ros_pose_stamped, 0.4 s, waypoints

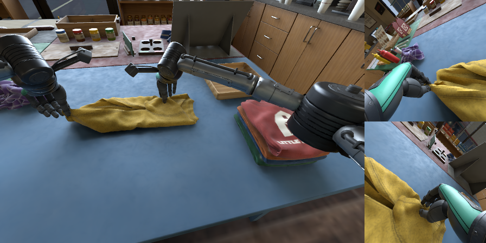R 685 2 25, 4 0 -100, 99 14 4, 12, tips 15 33 125, 21 60 126, 4 60 126, -12 61 121, -27 61 110. L 589 297 62, 2 2 -100, -73 -68 -3, 0, tips 15 -39 125, 23 -51 126, 3 -50 125, -13 -47 122, -28 -49 110. Base. Head -6 30. Camera 205 -9 377, 70 -9 -71, -10 -99 3
right_pose: {position: {x: 0.6847, y: 0.0021, z: 0.0251}, orientation: {x: 0.656, y: 0.754, z: 0.012, w: 0.015}}
right_gripper: {position: 0.0116}
right_thumb: {thumb_x: 0.0151, thumb_y: 0.0333, thumb_z: 0.1247}
right_index: {index_x: 0.0211, index_y: 0.0597, index_z: 0.1258}
right_middle: {middle_x: 0.0039, middle_y: 0.0601, middle_z: 0.1256}
right_ring: {ring_x: -0.0122, ring_y: 0.0614, ring_z: 0.1213}
right_little: {little_x: -0.0273, little_y: 0.0607, little_z: 0.1096}
left_pose: {position: {x: 0.5894, y: 0.2973, z: 0.0616}, orientation: {x: -0.917, y: 0.399, z: -0.007, w: 0.013}}
left_gripper: {position: 0.0000}
left_thumb: {thumb_x: 0.0149, thumb_y: -0.0394, thumb_z: 0.1251}
left_index: {index_x: 0.0229, index_y: -0.0508, index_z: 0.1259}
left_middle: {middle_x: 0.0032, middle_y: -0.0502, middle_z: 0.1254}
left_ring: {ring_x: -0.0127, ring_y: -0.0468, ring_z: 0.1217}
left_little: {little_x: -0.0275, little_y: -0.0485, little_z: 0.1096}
base: {forward: 0.0000, left: 0.0000, turn_left: 0.000}
head: {pan: -0.105, tilt: 0.521}

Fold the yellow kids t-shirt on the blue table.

right_pose: {position: {x: 0.6847, y: 0.0021, z: 0.0250}, orientation: {x: 0.657, y: 0.754, z: 0.011, w: 0.014}}
right_gripper: {position: 0.0000}
right_thumb: {thumb_x: 0.0151, thumb_y: 0.0418, thumb_z: 0.1244}
right_index: {index_x: 0.0212, index_y: 0.0493, index_z: 0.1251}
right_middle: {middle_x: 0.0039, middle_y: 0.0505, middle_z: 0.1253}
right_ring: {ring_x: -0.0122, ring_y: 0.0546, ring_z: 0.1214}
right_little: {little_x: -0.0277, little_y: 0.0505, little_z: 0.1097}
left_pose: {position: {x: 0.5894, y: 0.2973, z: 0.0616}, orientation: {x: -0.916, y: 0.401, z: -0.007, w: 0.014}}
left_gripper: {position: 0.0002}
left_thumb: {thumb_x: 0.0168, thumb_y: -0.0597, thumb_z: 0.1176}
left_index: {index_x: 0.0199, index_y: -0.0398, index_z: 0.1218}
left_middle: {middle_x: 0.0041, middle_y: -0.0444, middle_z: 0.1225}
left_ring: {ring_x: -0.0126, ring_y: -0.0472, ring_z: 0.1216}
left_little: {little_x: -0.0274, little_y: -0.0492, little_z: 0.1095}
base: {forward: 0.0000, left: -0.0001, turn_left: 0.000}
head: {pan: -0.104, tilt: 0.518}
